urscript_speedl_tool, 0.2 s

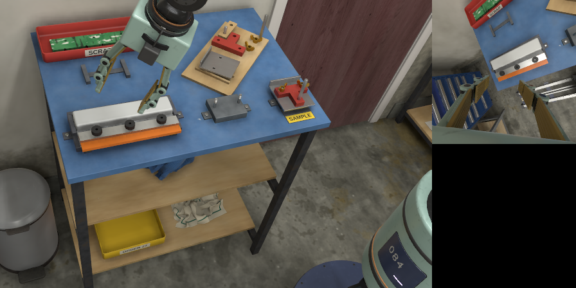R -85 779 769, -33 94 8, 93 34 -17, 90. Camera 1869, 12 76 63, 99 -15 0

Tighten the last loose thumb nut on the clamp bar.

halt
